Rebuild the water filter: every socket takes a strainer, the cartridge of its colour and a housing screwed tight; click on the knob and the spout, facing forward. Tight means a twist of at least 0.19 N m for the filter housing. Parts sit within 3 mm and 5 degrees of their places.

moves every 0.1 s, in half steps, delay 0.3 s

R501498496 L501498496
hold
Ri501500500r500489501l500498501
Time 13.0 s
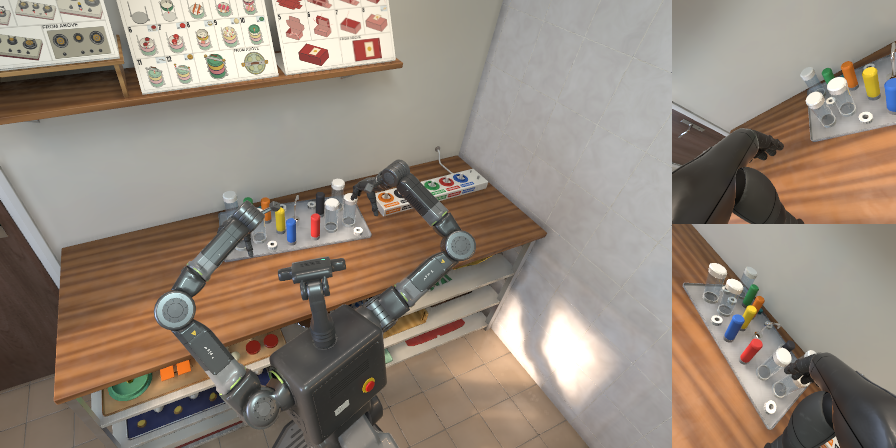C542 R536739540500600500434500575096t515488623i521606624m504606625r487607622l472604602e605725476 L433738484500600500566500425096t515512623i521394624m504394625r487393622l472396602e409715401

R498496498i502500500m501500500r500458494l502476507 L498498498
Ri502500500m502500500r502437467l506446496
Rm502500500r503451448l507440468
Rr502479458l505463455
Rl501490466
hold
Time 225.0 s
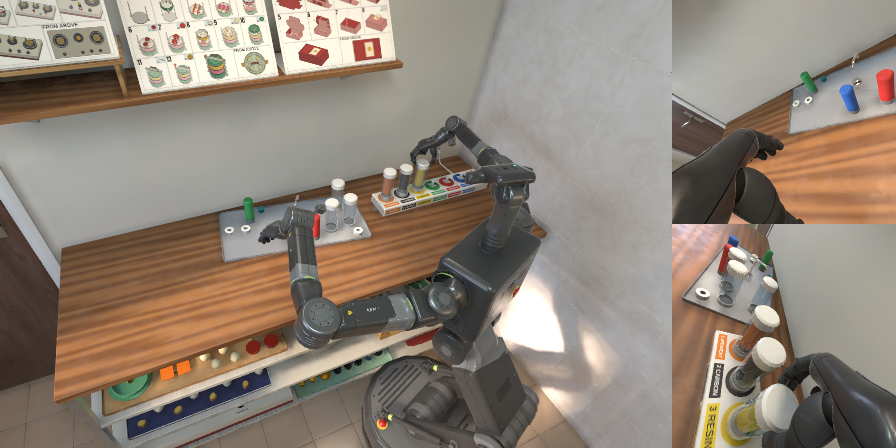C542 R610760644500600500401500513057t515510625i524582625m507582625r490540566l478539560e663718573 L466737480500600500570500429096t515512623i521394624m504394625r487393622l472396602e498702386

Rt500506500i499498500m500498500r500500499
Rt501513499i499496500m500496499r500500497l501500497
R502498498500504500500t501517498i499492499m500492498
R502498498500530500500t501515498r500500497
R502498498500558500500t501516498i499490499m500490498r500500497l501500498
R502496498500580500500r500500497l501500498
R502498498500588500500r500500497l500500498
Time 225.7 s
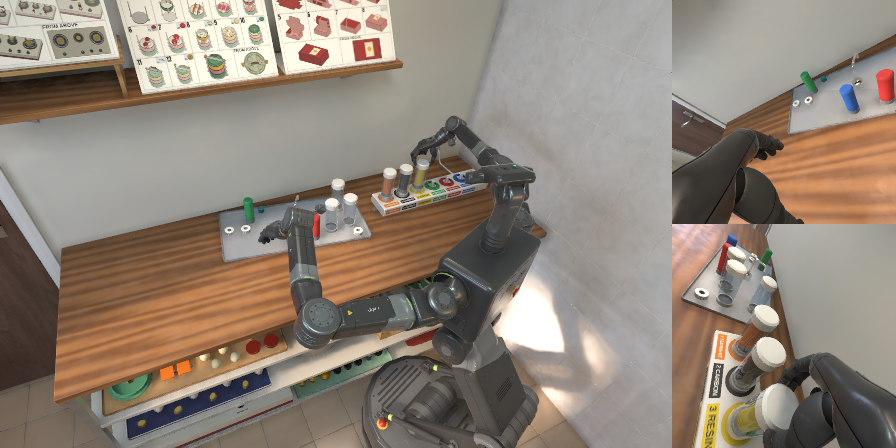C542 R610760644500600500401500515052t515513625i524579625m506579625r490540563l479539557e663718573 L466737480500600500570500429096t515512623i521394624m504394625r487393622l472396602e498702386

R502498498500592500500r500500497l500500498
R502498498500590500500
R502498498500592500500r500501498l500501498
R503498497500600500500
R503498497500612500500
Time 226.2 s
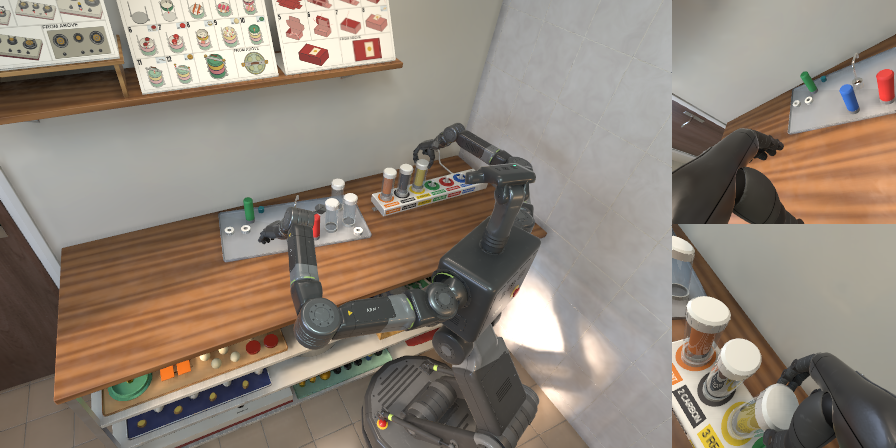C542 R610760644500600500428500570051t515513624i524579625m507579625r490540559l479539554e678718570 L467737480500600500570500429096t515512623i521394624m504394625r487393622l472396602e498702386

R502498498500620500500r500501499l500501499
R502498498500626498500
R503498497498626498500e381488518
R501498496498624500500r499501499l500501499
R501498496500612500500
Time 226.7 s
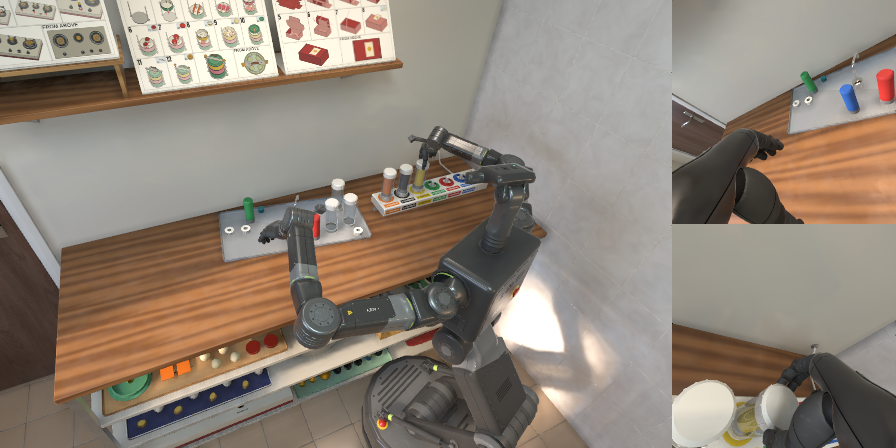C542 R610760644499600500519500598051t515512625i524578626m507579625r490541557l478541552e672717571 L466737480500600500570500429096t515512623i521394624m504394625r487393622l472396602e498702386

R501498496500596500500
R501498496500564500500
R501498496500532500500
hold
hold
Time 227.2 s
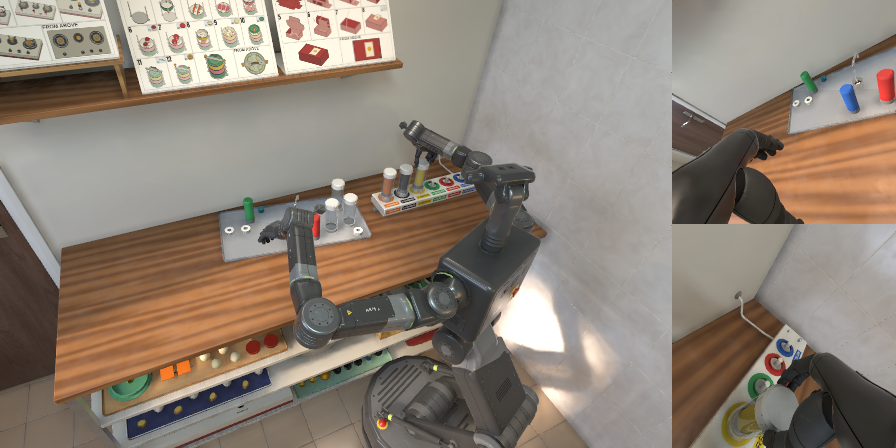C542 R610760644500600500591500542051t515512625i524578626m507578625r490542556l478542551e642715573 L466738480500600500570500429096t515512623i521394624m504394625r487393622l472396602e498702386

hold
R501498496500496500500t500512499i499494499m500494499r500501500
R501498496500494500500t500503500i500498500m500498500
R501498496498492500500t500499500i500501500m500501500r500499500
R502498498498492500500t499499500i500501500m500501500r500499500
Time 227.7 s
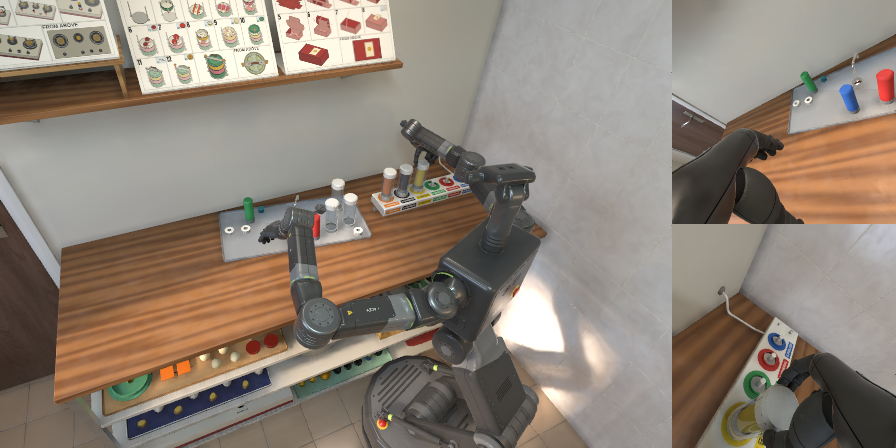C542 R610760644500600500594500535051t515512625i524578626m507578625r490542556l478542551e635715572 L467737480500600500570500429096t515512623i521394624m504394625r487393622l472396602e498702386

R502498498500492500500t499498500i500501500m500502500
R502498498502488500500t499498500i500502500m500502500
R500498498500466502500t500496500i500506500m500505500r500500502l500499501e554494508
R500496500500440502500t500498500r500500504l500498504
R504496499500412502500i499503500r500499503l501497504
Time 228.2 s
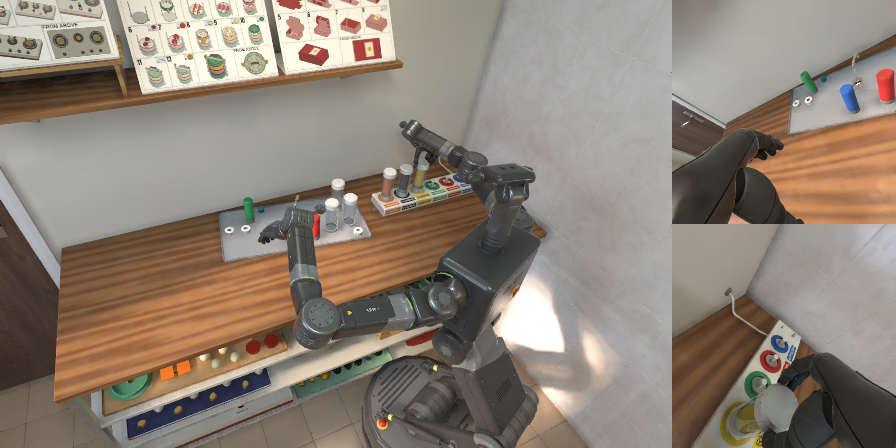C542 R610760643501600500591500541056t515510625i524580626m507581625r490542556l478542551e637715572 L466737480500600500570500429096t515512623i521394624m504394625r487393622l472396602e498702386

R504496499500392500500t500501500r500499506l501499505
R502498498500380500500
R500498500500380502500r500500504l500500503e604504483
R498498500500382502500r500500502
R498496500502386502500r500500502l500500502
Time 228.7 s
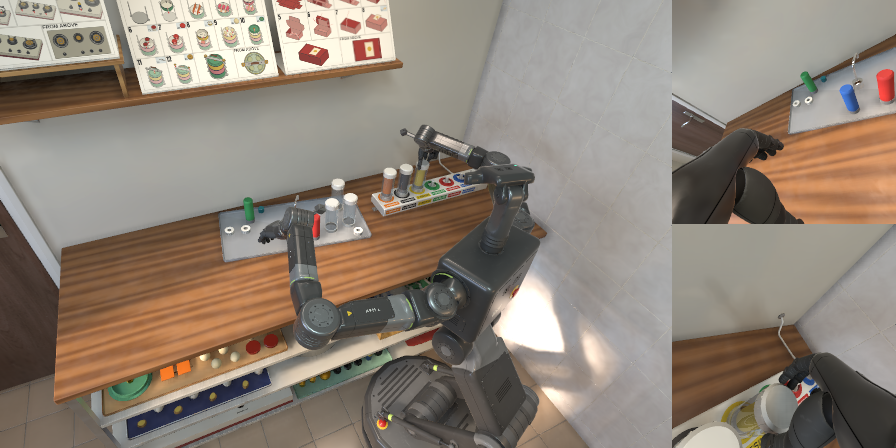C542 R610760644501600500547500588063t515508625i524586626m507585625r490540562l479539556e659715573 L467737480500600500570500429096t515512623i521394624m504394625r487393622l472396602e498702386

R500498498502394502500
R502496500502402502500
R502496500500406502500
R500496500500408502500
R498498500500408502500
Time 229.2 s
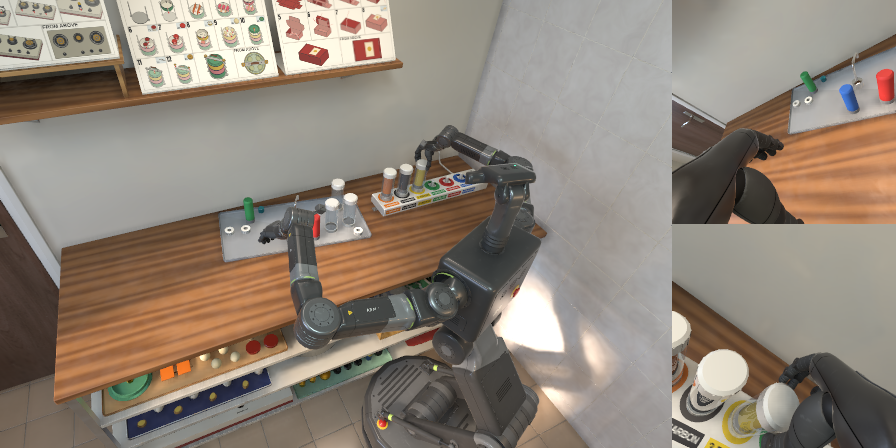C542 R610760643501600500462501592063t515508625i523586626m507585625r490540566l478539559e678717570 L467738480500600500570500429096t515512623i521394624m504394625r487393622l472396602e498702386

R498498500502412502500e438500519
R498498500502418500500
R500496498502436500500
R499496496500466500500
hold
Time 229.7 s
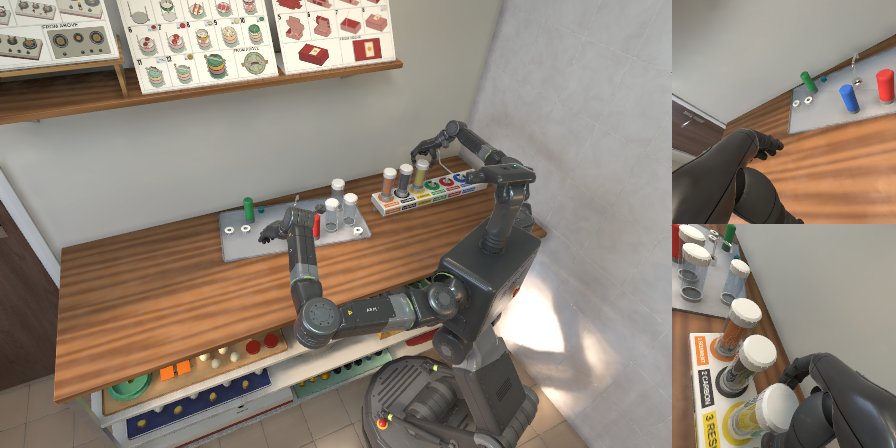C542 R610761644500600499408500539063t515508625i523586626m507585625r490540566l478539559e672719571 L467737480500600500570500429096t515512623i521394624m504394625r487393622l472396602e498702386

R503496497
hold
hold
hold
hold
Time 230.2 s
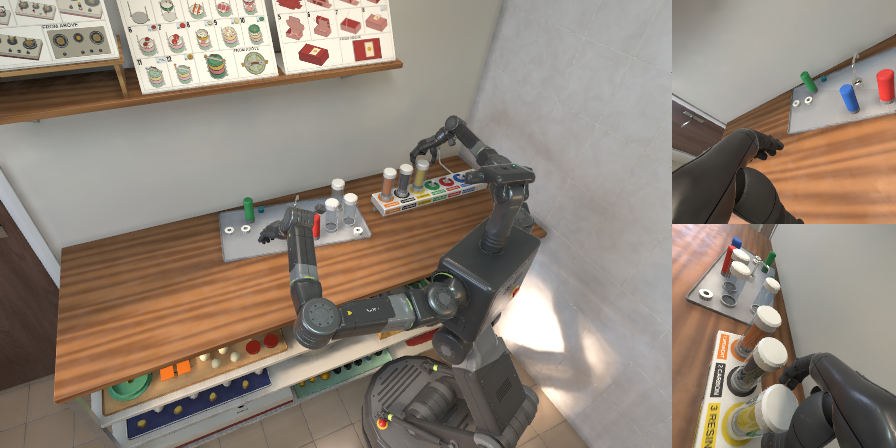C542 R610760643500600500401500511063t515508625i523586626m507585625r490540566l478539559e662718573 L467737480500600500570500429096t515512623i521394624m504394625r487393622l472396602e498702386

Rt500504500i500496500m500495500
hold
Rt500504500i500496500m500495500
Rt500504500i500495500m500495500
Rt500499500i500495500m500499500
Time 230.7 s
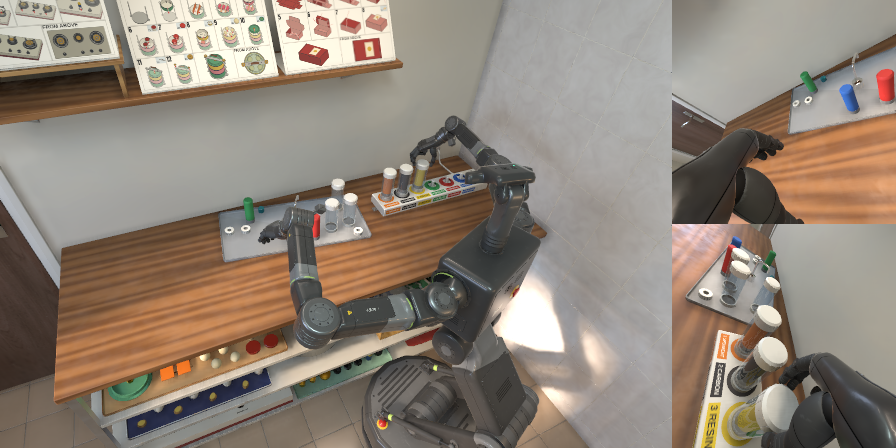C542 R610760644500600500401500511058t515510625i523584626m507583625r490540566l478539559e662718573 L466738480500600500570500429096t515512623i521394624m504394625r487393622l472396602e498702386

Rt500499500i500500499
Rt500506499i500499499m500497499r500500499l501500499
Rt501514499i500496500m500494499r500500497l501500498
Rt501517498i499493500m500492498l501500497
Rr500500497
R500498498500516500500t501516498i499491499m500490498r500500497l501500498
R500498498500544500500r500500497l500500498
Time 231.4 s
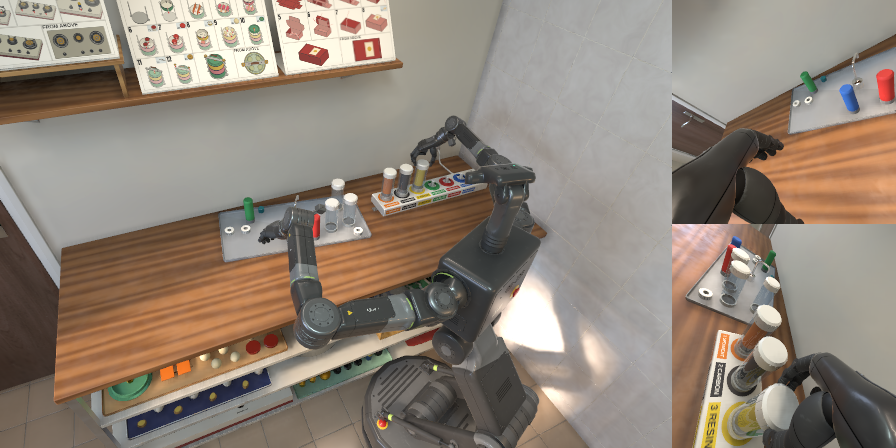C542 R610760644500600500401500511052t515513624i524580625m506580625r490540564l479540558e662718573 L467737480500600500570500429096t515512623i521394624m504394625r487393622l472396602e498702386

R502496498500570500500r500500497l500500498
R502498498502586500500r500500497l500500498
R502498498502590500500
R500498498500592500500r500501498l500501498
R500498498500592502500e513482497
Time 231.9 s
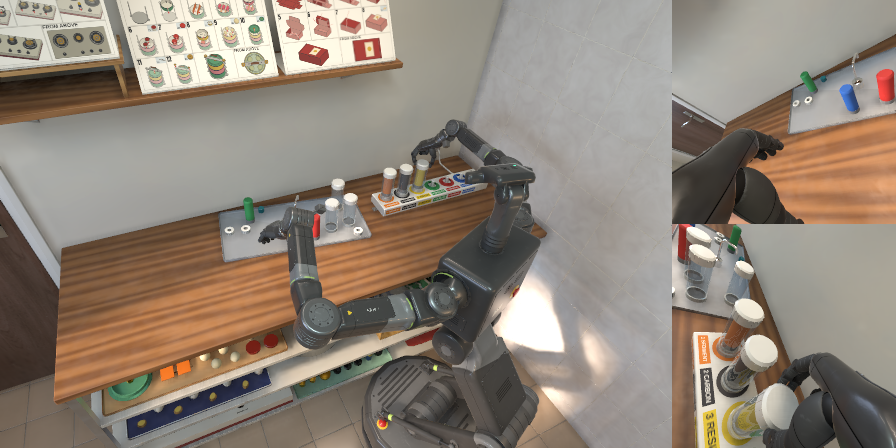C542 R610760644501600499409501543051t515513624i524579625m507579625r490540560l479540554e671719572 L466737480500600500570500429096t515512623i521394624m504394625r487393622l472396602e498702386

R500498498500596500500e494494501
R503498497500604500500r500501499l500501499
R502498498500614500500
R502498498500620500500
R502498498500624500500r499501499
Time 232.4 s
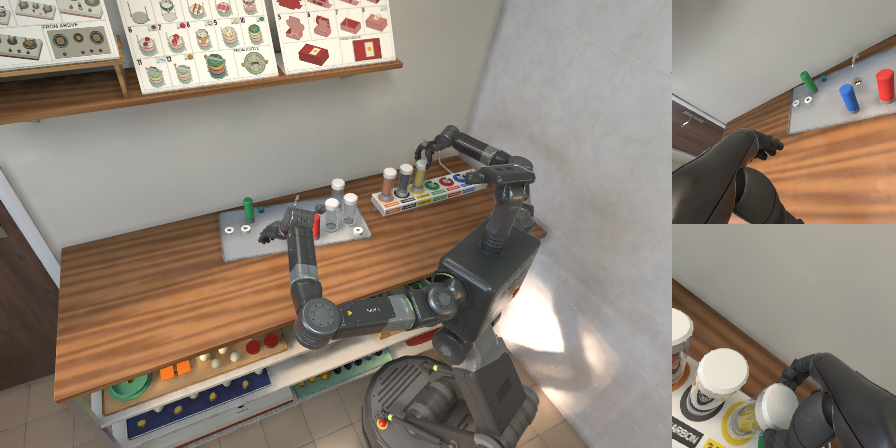C542 R610761644500600500467500594051t515513624i524579625m507579625r490541557l478541552e679717569 L466737480500600500570500429096t515512623i521394624m504394625r487393622l472396602e498702386

R503498497500624500500e379488518
R503498497498622500500
R503498497498608498500
R501498496498588500500
R501498496500552500500
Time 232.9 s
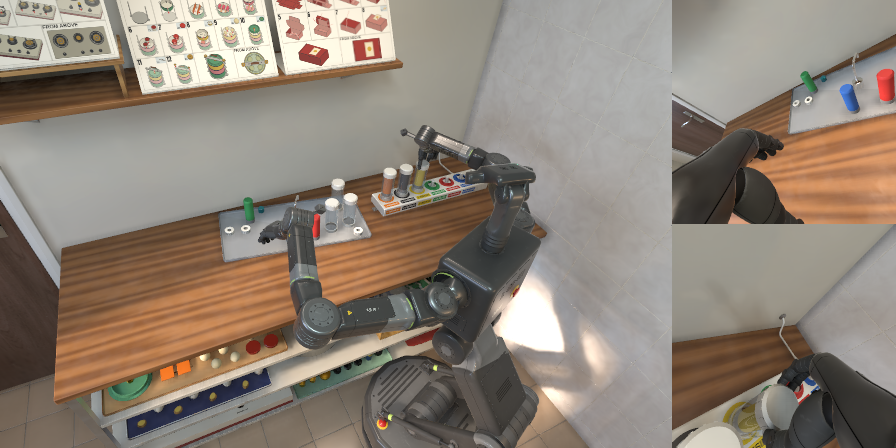C542 R610761644499600500563500578051t515513625i524579625m507579625r490542556l478542551e659717573 L466738480500600500570500429096t515512623i521394624m504394625r487393622l472396602e498702386

hold
hold
R503498497500500500500
hold
hold
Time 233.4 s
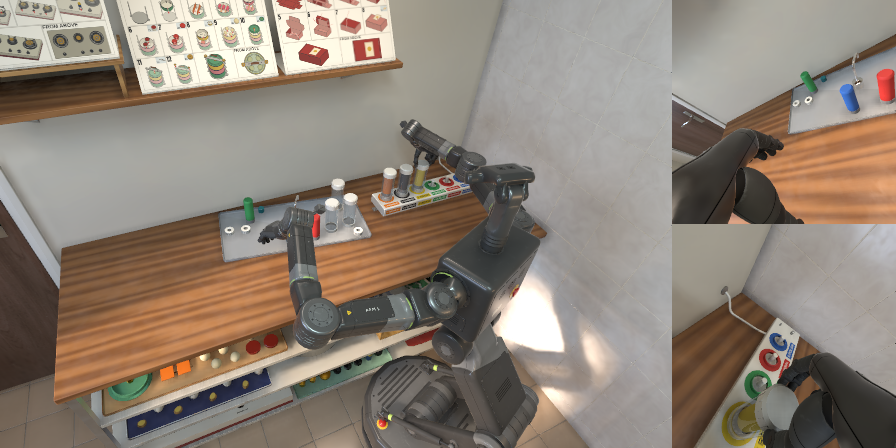C542 R610761644500600500593500537051t515513624i524579625m507579625r490542556l478542551e636716572 L466738480500600500570500429096t515512623i521394624m504394625r487393622l472396602e498702386

R501498496500498500500t500509499i499496499m500496499
R501498496500494500500t499500500i500499500m500499500
R501498496500492500500t500499500i500501500m500501500
R502498498500492500500t500498500i500501500m500501500
R500498498500492500500t500498500i500502500m500502500
R500498498500488500500t499497500i500503500m500503500
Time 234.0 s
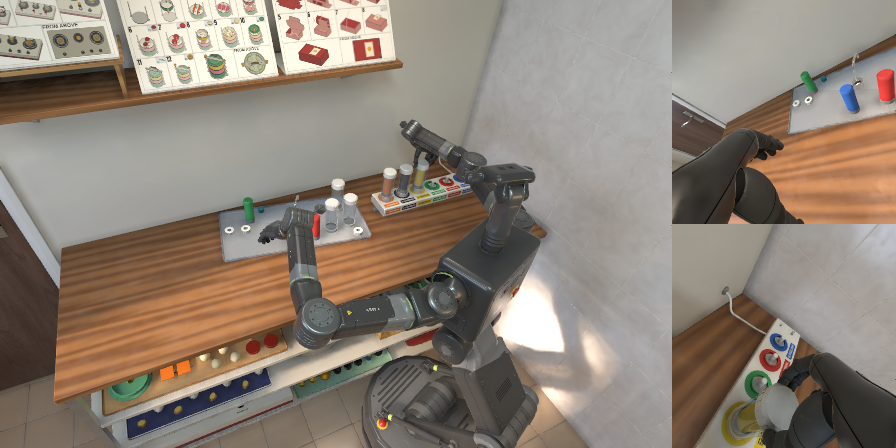C542 R610761644500600500592500538053t516512624i524580625m507579625r490542556l478542551e637716572 L466737480500600500570500429096t515512623i521394624m504394625r487393622l472396602e498702386

R500498498500468500500t499497500i500504500m500505500r500500503l500499502e546494506
R502498500500442500500t499499500r500499504l501497503
R504496499500412500500m500502500r501497504l501498505
R504496499500392502500r500499505l500499503
R502498498500382502500r500500504l500500502
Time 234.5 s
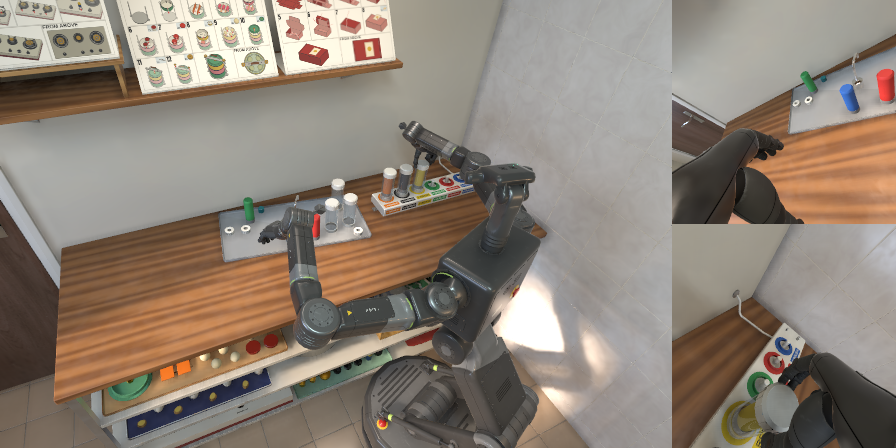C542 R610761643500600500587500550060t515508625i524583625m507583625r490542557l478541552e642716573 L466738480500600500570500429096t515512623i521394624m504394625r487393622l472396602e498702386

R500498500500380502500r500501503l500500502e606502483
R498498498500384500500r500500502
R498496498500386502500r500500502l501500502
R498494500500394502500l501500502
R502496502502402502500
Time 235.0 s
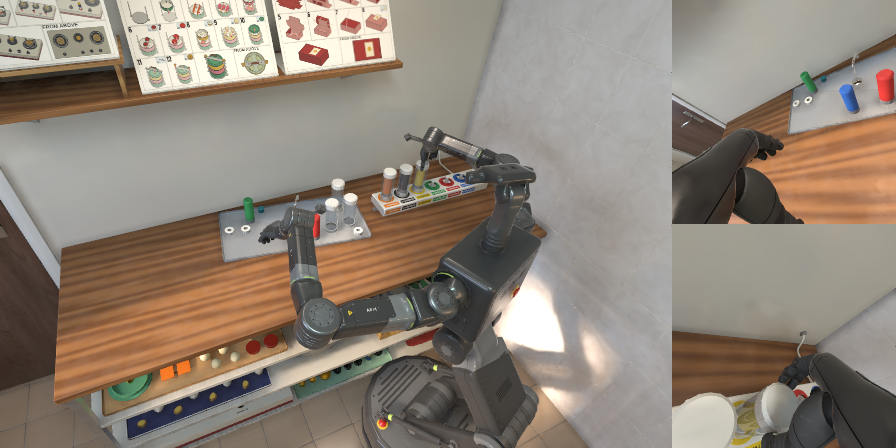C542 R610761644500600500517500599062t515508625i524585625m507585625r490541564l478539557e670716572 L467737480500600500570500429096t515512623i521394624m504394625r487393622l472396602e498702386

R502496500502406502500
R500496500502408502500
R498496500500408502500
R498498500500414502500e437500516
R500498498500422500500
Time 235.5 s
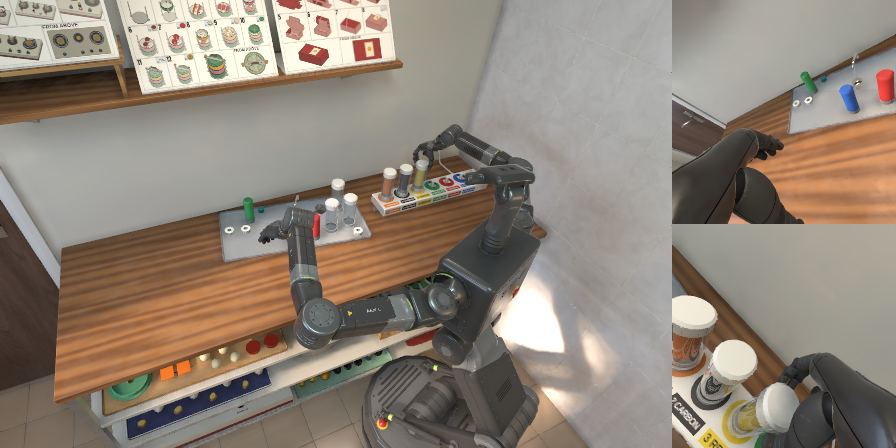C542 R610761643501600500434501575062t515508625i524585625m507585625r490541566l479539560e679719569 L467737480500600500570500429096t515512623i521394624m504394625r487393622l472396602e498703386

R500496498502444500500
R499498496
hold
R503496497500500500500
hold
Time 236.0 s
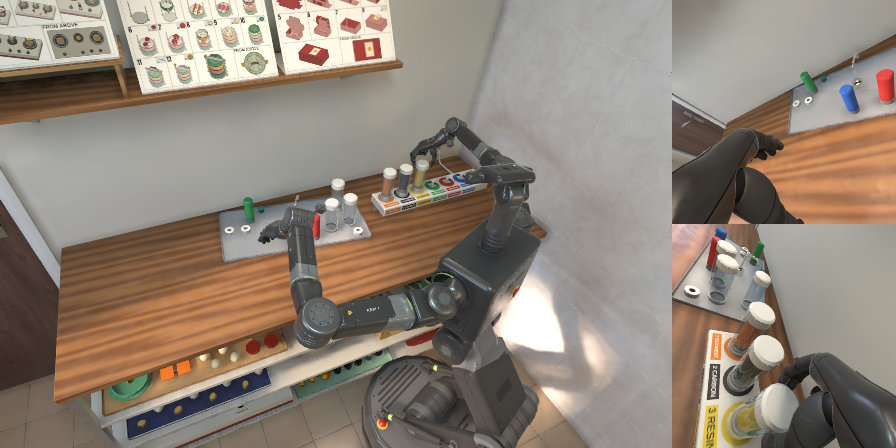C542 R610761644500600500401500517062t515508625i524585625m507585625r490541566l479539560e665719573 L466737480500600500570500429096t515512623i521394624m504394625r487393622l472396602e498702386

hold
Rt500503500i500496500m500496500
Rt500505500i500495500m500495500
Ri500495500m500495500
Rt500504500i500495500m500495500
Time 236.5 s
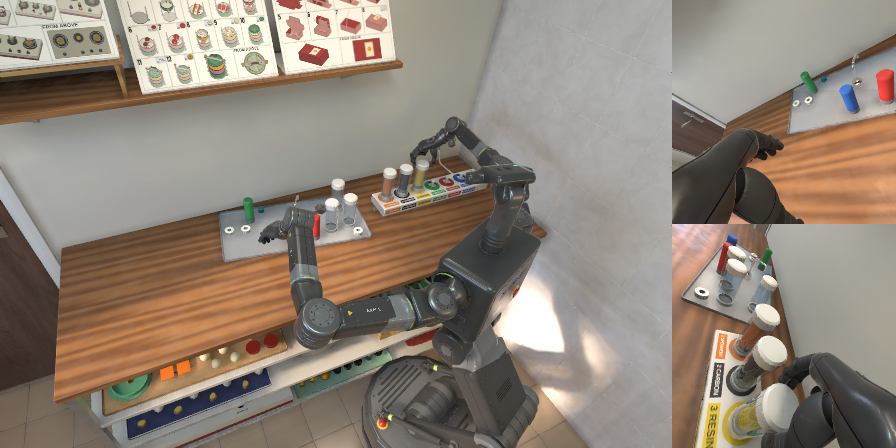C542 R610761643500600500401500514062t515508625i524585625m507585625r490541566l479539560e663719573 L467737480500600500570500429096t515512623i521394624m504394625r487393622l472396602e498702386

Rt500499500i500499500m500495500
Rt500504500i499498500m500498500
Rt501511499i499495500m500496499r500500498l500500498
Rt501517498i499493499m500494498r500500497
R500496498500508500500i499493499m500493498r500500497l501500497
R500496498500534500500t501517498i499490499m499491498r500500497
R500496498500562500500r500500497l501501497
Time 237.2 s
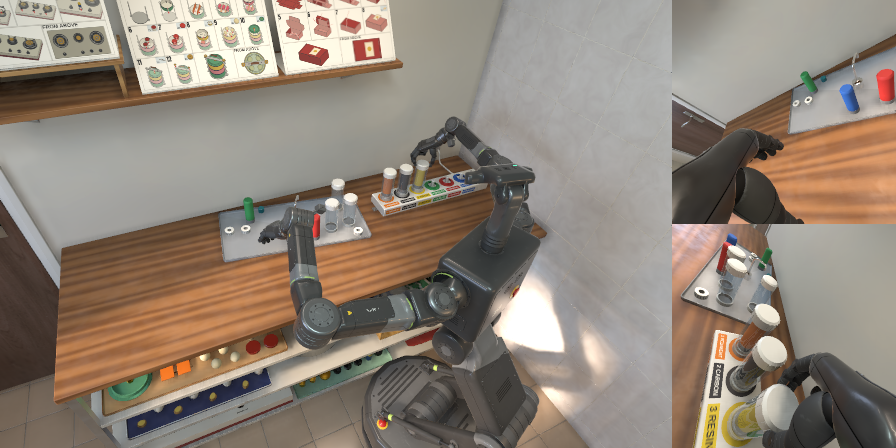C542 R610761644500600500401500514053t515512625i524579625m507579626r490541565l479539559e663719573 L466737480500600500570500429096t515512623i521394624m504394625r487393622l472396602e498702386

R502496498500582500500r500500497
R502498498500590500500
R502498498502592500500r500501497l500500498
R502498498502594500500
R502498498500594500500
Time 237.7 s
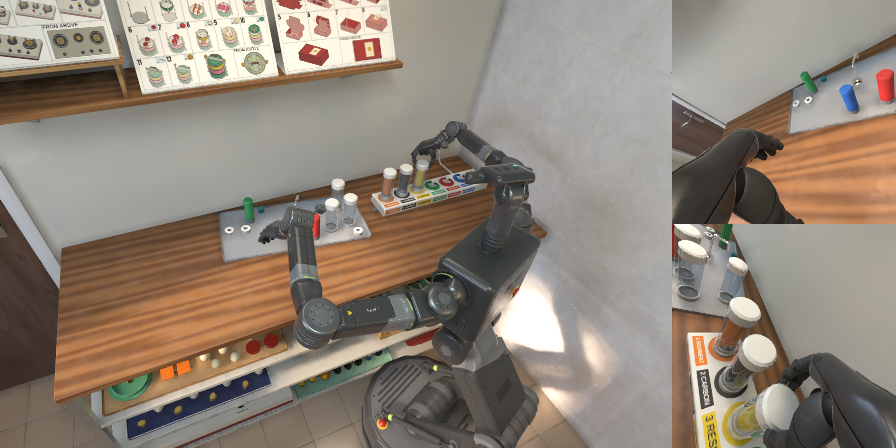C542 R610761644501600500412501548051t515513624i524579625m506579625r490541561l479540555e675719571 L467737480500600500570500429096t515512623i521394624m504394625r487393622l472396602e498702386

R502498498498602500500r500501498l500501498
R502498498500610500500
R502498498500618500500
R503498497500622500500r499501499l500501499
R503498497500624500500e385492517
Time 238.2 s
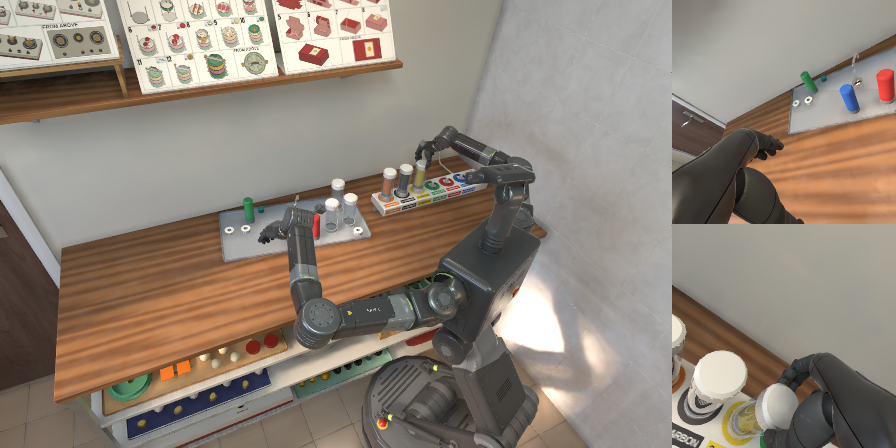C542 R610761644500600500464500593051t515513624i524579625m506579625r490541558l479540553e677718570 L466737480500600500570500429096t515512623i521394624m504394625r487393622l472396602e498702386

R503498497500624498500
R503498497500612498500
R501498496500592500500
R501498496500560500500
R503498495498528500500
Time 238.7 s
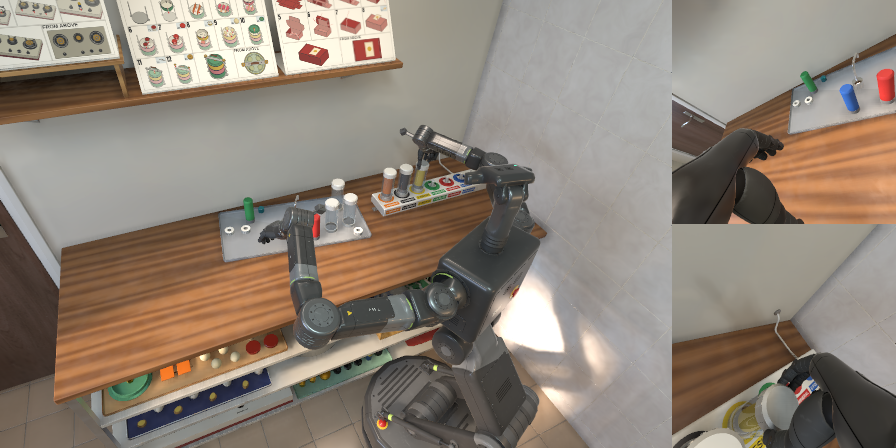C542 R610761644499600500569500572051t515513625i524578625m506578625r490543556l478542551e653717574 L466738480500600500570500429096t515512623i521394624m504394625r487393622l472396602e498703386

hold
R503498497500500500500
hold
Rt499517498m501493499
Rt499512499i499494499m500495499
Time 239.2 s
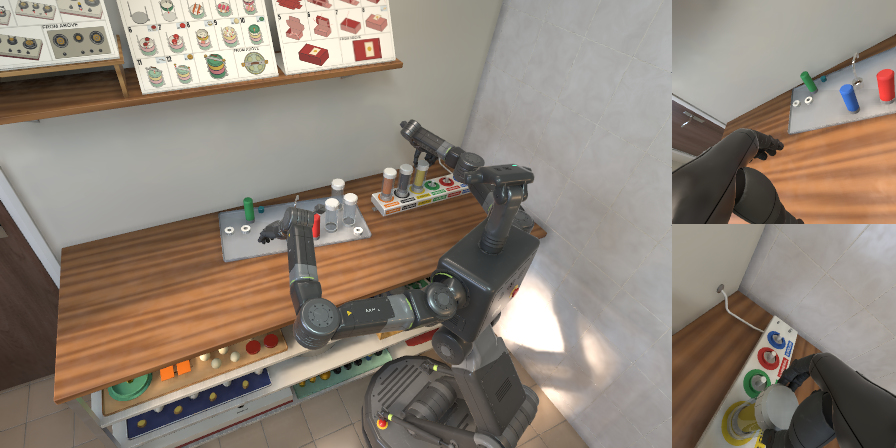C542 R610761644500600500594500534051t516513625i524579626m506578625r490543556l478542551e634716572 L466738480500600500570500429096t515512623i521394624m504394625r487393622l472396602e498703386

R500498498500494500500t500504500i500498500m500498500
R500498498500492500500t500499500i500501500m499500500
R500498498500490500500t500499500i500501500m500501500e514494501
R500498498500490502500t499498500i500502500m500502500
R502496498500492502500t500498500i500502500m500503500
R502498498500486500500t500496500i500505500m500506500r500499502l500499501
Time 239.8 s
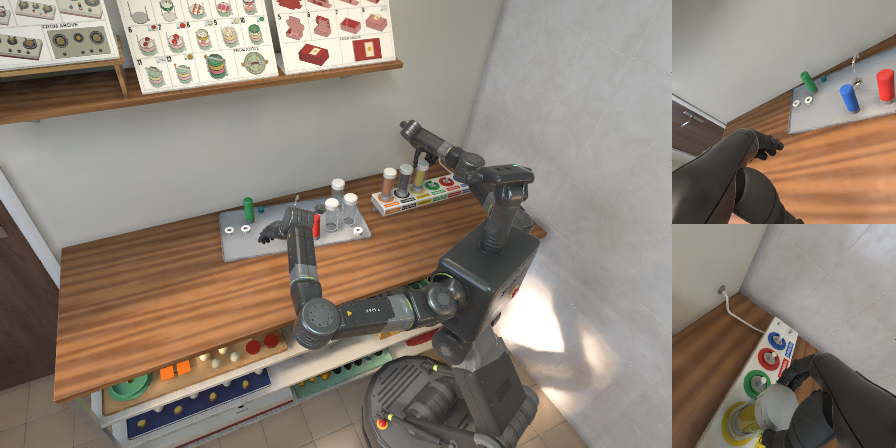C542 R610761643500600500594500535053t516512625i524580626m506579626r490543556l478542551e635716572 L466737480500600500570500429096t515512623i521394624m504394625r487393622l472396602e498703386

R500498500500462500500t500498500i500504500m500504500r500500504l500499503
R502498500500434500500t499499500i500502500r500499503l501498506
R504498499500406500500r500498506
R502498498500388502500r500499504l500500502e626500496
R500498498500380502500r500501503l500500502
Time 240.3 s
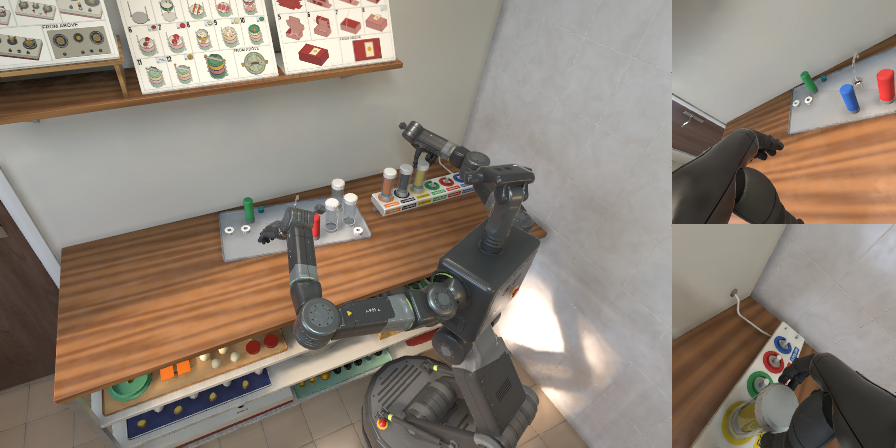C542 R610761643500600500587500549062t516508625i524585626m506585626r490542558l478541552e642716573 L466738480500600500570500429096t515512623i521394624m504394625r487393622l472396602e498702386

R500498498500378502500r500500502
R500498498500382500500r500500502
R500496500500386500500l500500502
R498496500500394502500r500500501e540502486
R500496500501402504500r500499501l501500501
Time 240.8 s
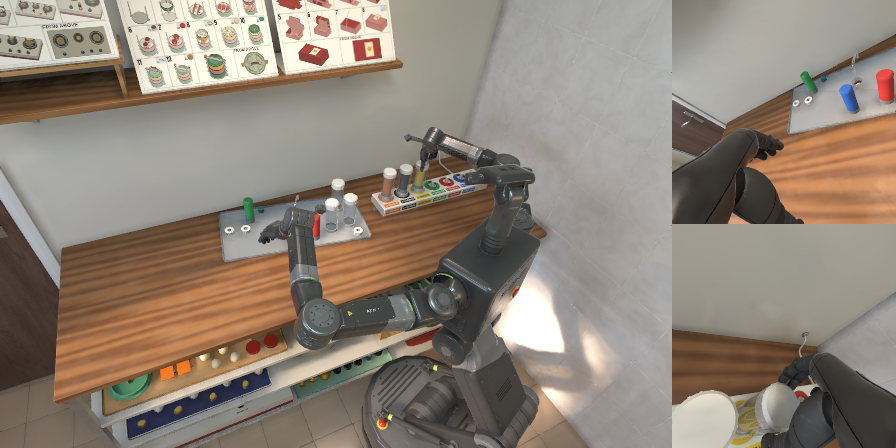C542 R610761643500600499515501599063t515508625i524585626m506585626r490541564l478539557e670717572 L467737480500600500570500429096t515512623i521394624m504394625r487393622l472396602e498703386

R500496500501406504500
R500498500500408502500
R498496500500408502500
R498498498502414500500
R500498498502420500500
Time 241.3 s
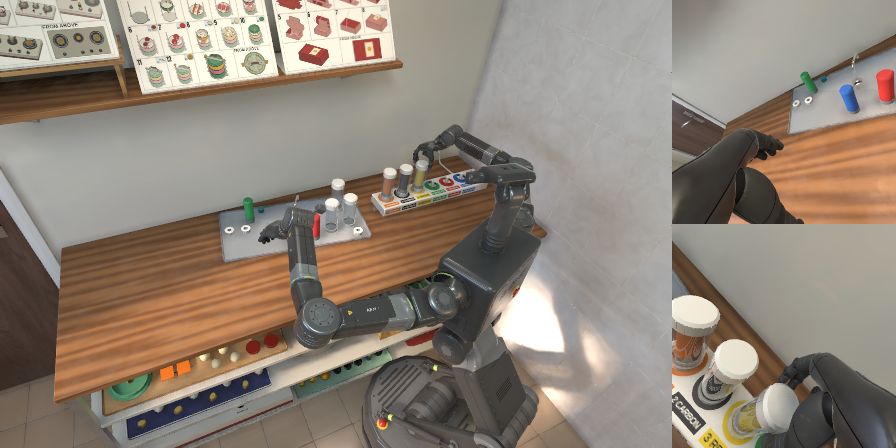C542 R610761643501600500432501574063t515508625i524585626m506585626r490540566l479539559e679718569 L467737480500600500570500429096t515512623i521394624m504394625r487393622l472396602e498702386

R500498498500434500500
R499496496500462500500
hold
hold
hold
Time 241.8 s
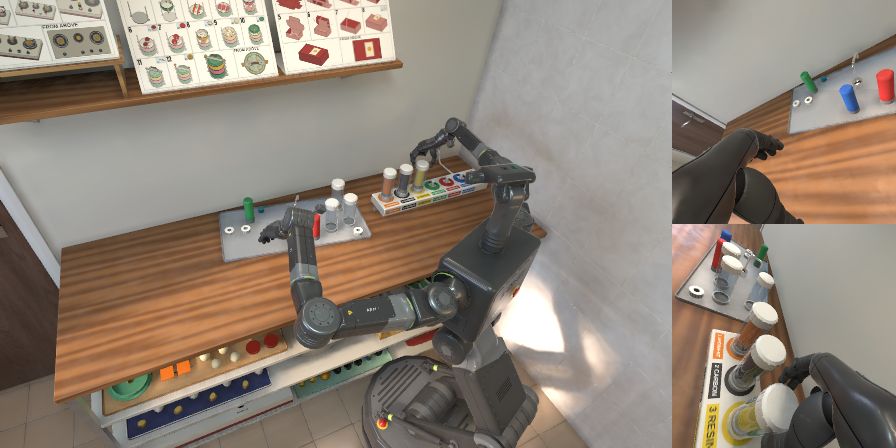C542 R610761644500600500401500513063t515508625i524585626m506585626r490540566l479539559e662720573 L467737480500600500570500429096t515512623i521394624m504394625r487393622l472396602e498702386

hold
hold
Rt500503500i500496500m501495500
Rt500504500
Ri500496500m500495500
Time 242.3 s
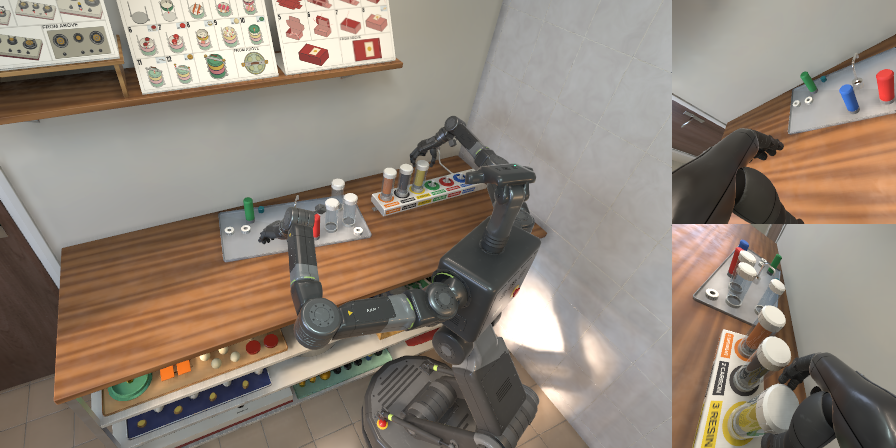C542 R610761643500600500400500507063t515508625i524585626m506585626r490540566l479539559e659719573 L467737480500600500570500429096t515512623i521394624m504394625r487393622l472396602e498702386

Rt500504500i500495500m500495500
Rt500498500i500495500m500499500
Ri500495500
Rt500505500i499498500m500497499
Rt501512499i499496499m500494498r500501498l500500498
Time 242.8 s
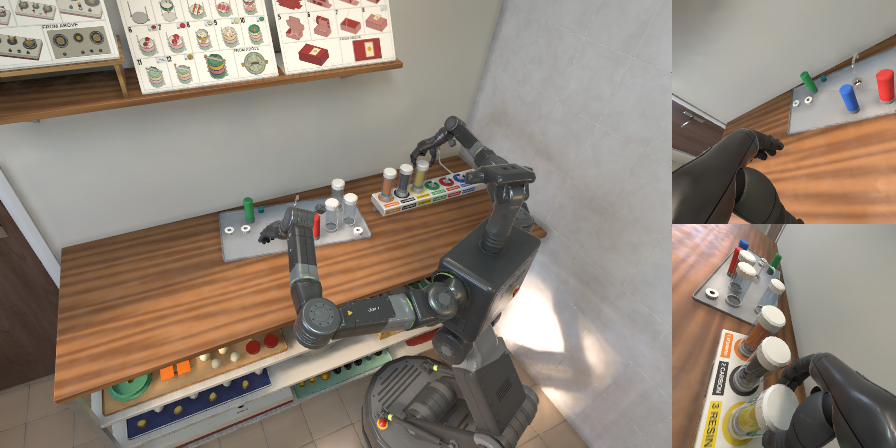C542 R609761643500600500400500507055t515510625i524579626m506580626r490540566l479539559e659719573 L466737480500600500570500429096t515512623i521394624m504394625r487393622l472396602e498702386

Rt501518498i499493499m500491498r500500497
Rt501516498i499492499r500500497l501500497
R502496498500510500500t501516498i499490499m500490498r500500497
R502496500500534500500r500500497l501501498
R502496500500558500500r500500497l500500498e581500486
R502496498502576500500
R502498498502588502500t500516498r500501497l500500498
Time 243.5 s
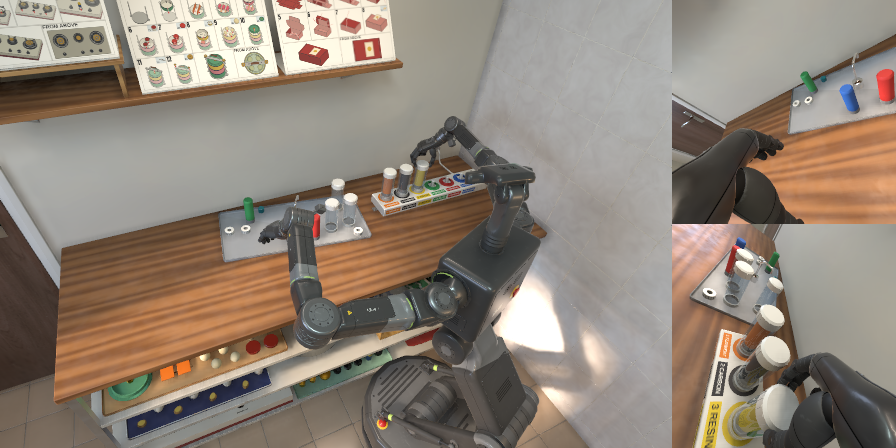C542 R609761643501600500401501511051t515512625i524578625m506578625r490540562l479540556e660719573 L466737480500600500570500429096t515512623i521394624m504394625r487393622l472396602e498702386

R502498498502592502500
R502496498500592500500
R502498498500592500500r500501498l500501498
R503498497500598500500
R503498497500602500500
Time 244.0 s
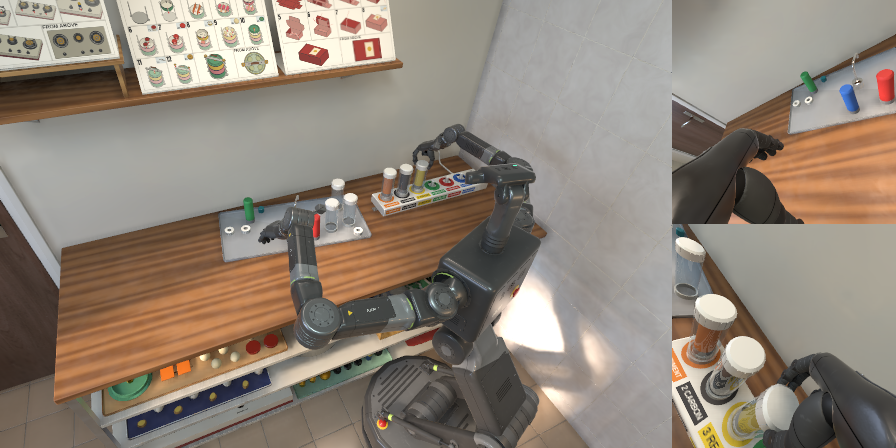C542 R609761644500600500430500571051t515512624i524578626m507578625r490541558l479540553e678719570 L467737480500600500570500429096t515512623i521394624m504394625r487393622l472396602e498702386

R503498497500608498500r499501499l500501499
R503498497500612498500
R503498497500614498500
R503498497498612500500
R503496495498596500500t506516498r500501500e397492510
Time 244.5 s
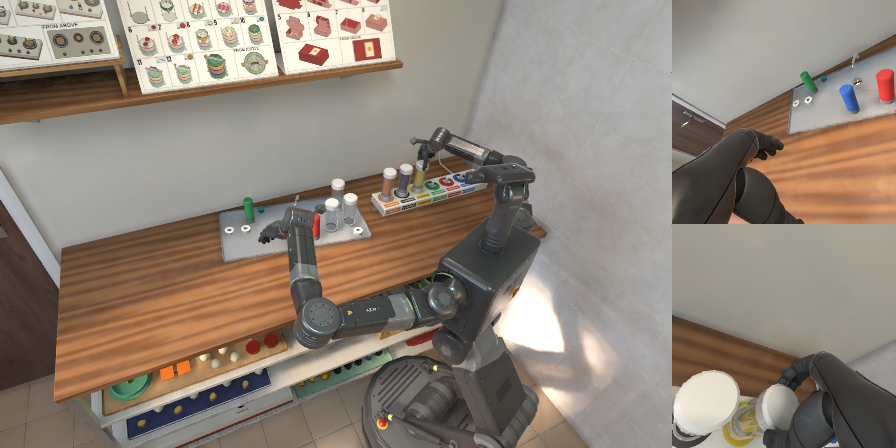C542 R610762644500600500507500600051t515513624i524578626m507579625r490542556l478542551e674717571 L466737480500600500570500429096t515512623i521394624m504394625r487393622l472396602e498702386

R501496494498576498500
R501496496500544498500t511516499m499491498
hold
Rt515516498
hold
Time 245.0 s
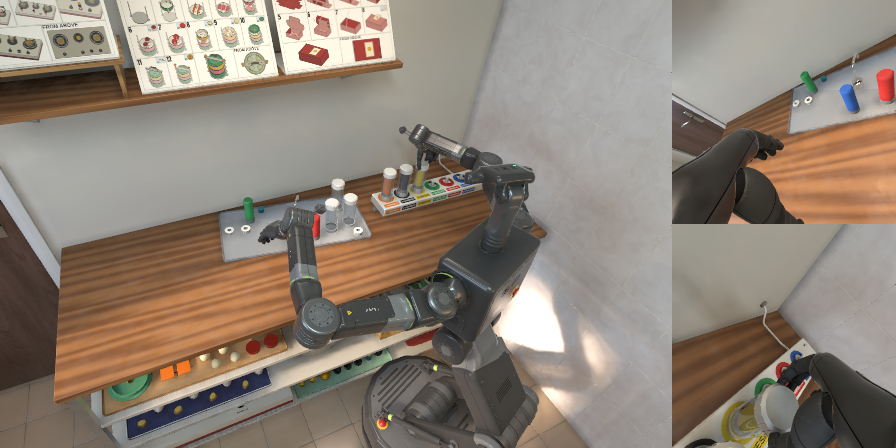C542 R610762644500600500575500566050t508513624i525578626m507578625r490543556l478542551e652717574 L466738480500600500570500429096t515512623i521394624m504394625r487393622l472396602e498702386

R498496498t516517498m499492498
R498496498498510500500
R498496498498520500500
R496496499500528502500i497489498m500494499
R496496501502532502500
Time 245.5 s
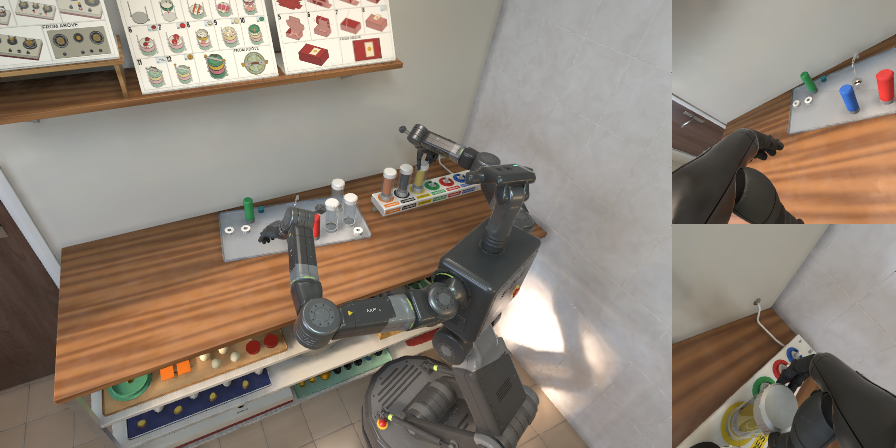C542 R611762643500600500577500563050t509513624i525578626m506577625r490543556l478542551e650717574 L467737480500600500570500429096t515512623i521394624m504394625r487393622l472396602e498702386

R498498500500526500500
hold
R498496498
hold
hold
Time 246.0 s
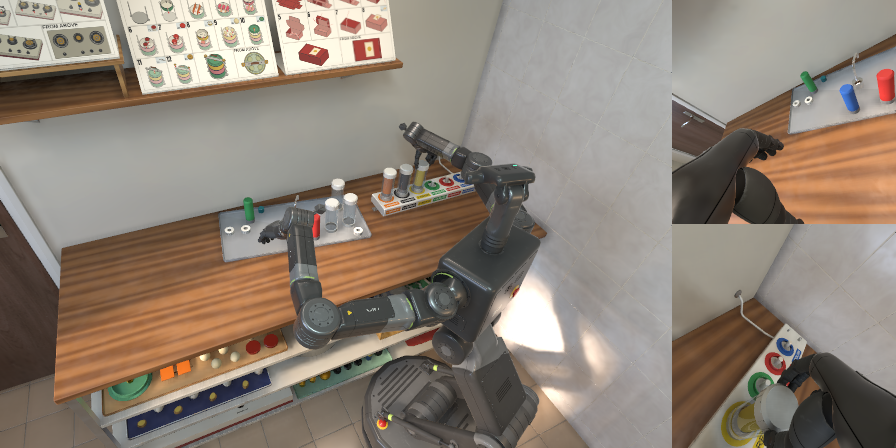C542 R610762643500600500588500547051t514512624i524578625m506577625r490543556l478542551e642717573 L466738480500600500570500429096t515512623i521394624m504394625r487393622l472396602e498702386

R500496498500500502500t507512499i498493499m499494499
R500496498500498502500t502503500i499498500m500498500
R500496498500496500500t500499500i500501500m500501500
R500498498500494500500t500499500i500501500m500501500
R500498498500494500500t500498500i500502500m500502500
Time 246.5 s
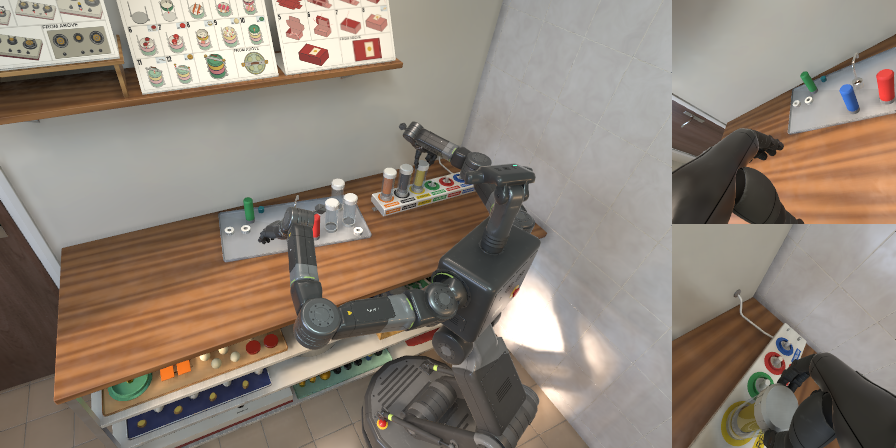C542 R610762644500600500588500547051t514512624i524578625m506578625r490543556l478542551e641717573 L466737480500600500570500429096t515512623i521394624m504394625r487393622l472396602e498702386

R500496498500490500500t500498500i500502500m500502500
R500492498500468500500t500496500i500506500m500506500r500499502l500499501
R500484498500448500500t501498500r500497503l500498504
R500470500500452502500i500503500r500498506l501497504
R491460504500466502500t501501500r500499505l501499505e523478499
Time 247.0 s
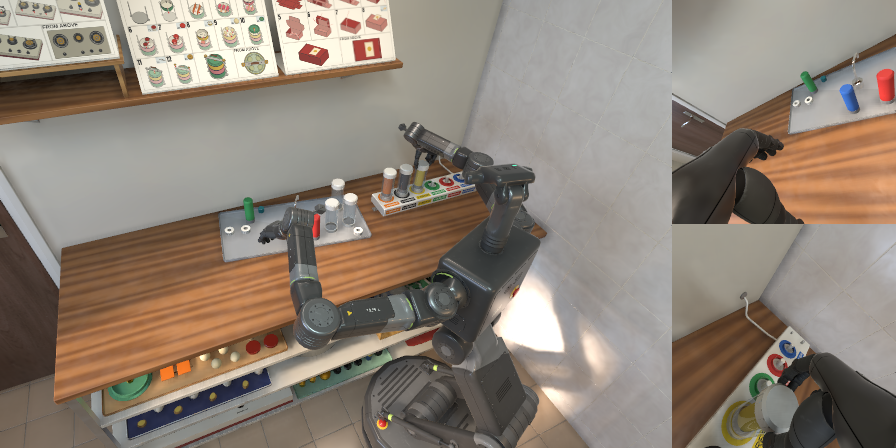C542 R610761643500600500584500554058t514509624i524582626m506581626r490543556l478542551e643717573 L466738480500600500570500429096t515512623i521394624m504394625r487393622l472396602e498702386

R479458510500466500500
R468464515500458500500r500500502l501499502
R461476520500448500500r500500502l500500502
R458486521500442500500r500500502l500500502
R463492520502446500500r500500502
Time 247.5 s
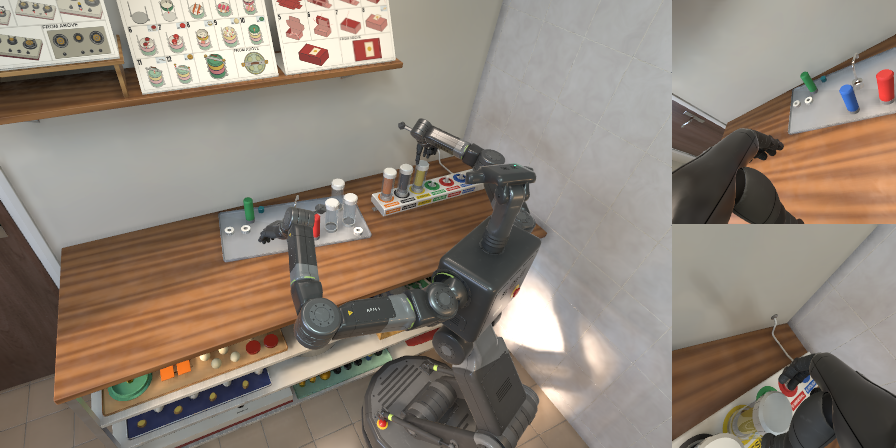C542 R607754645500600500559500581063t515508624i524586626m506585626r490541563l478539557e653713574 L467737480500600500570500429096t515512623i521394624m504394625r487393622l472396602e498702386

R470494516502454502500r500500502
R477496511502466502500
R486498509502476500500
R491498504500486500500
hold
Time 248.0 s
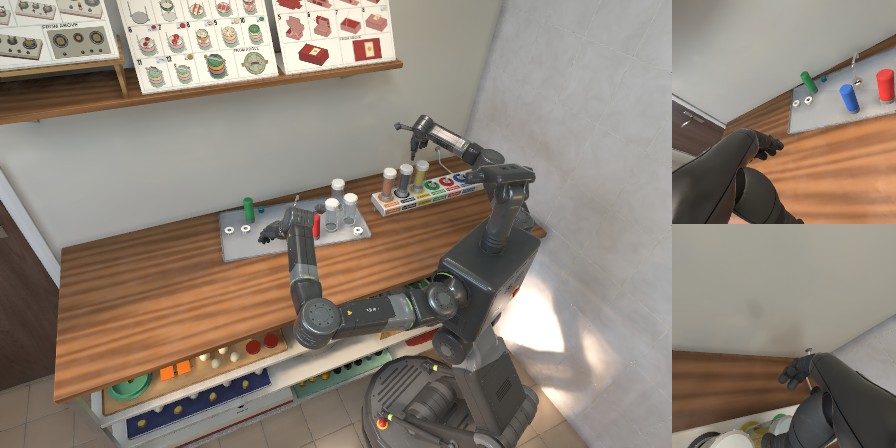C542 R598751650500600500519500598063t515508624i524586626m506586626r490540566l478539559e652713574 L466737480500600500570500429096t515512623i521394624m504394625r487393622l472396602e498702386

R500496498
hold
hold
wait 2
R502498498
hold
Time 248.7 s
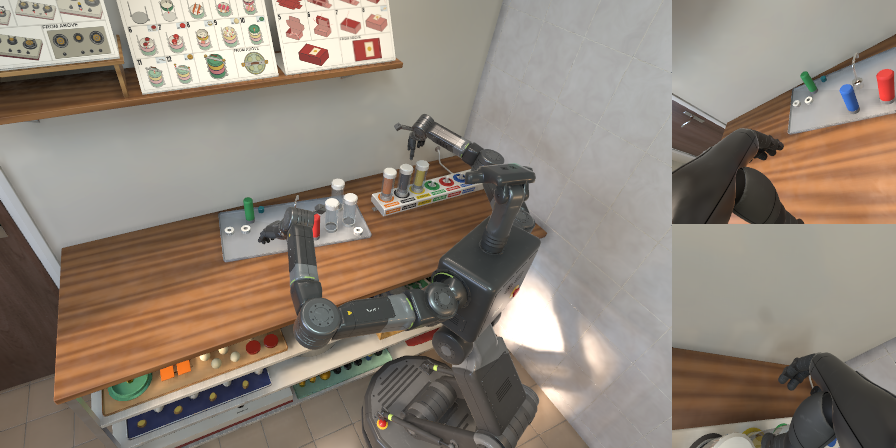C542 R596751651500600500511500599063t515508624i524586626m506586626r490540566l478539559e652713574 L466737480500600500570500429096t515512623i521394624m504394625r487393622l472396602e498702386

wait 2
B501503502
R502498498 B506511507
B512523515
B517536524
B521547531
B525554535
R497496495 B526557537
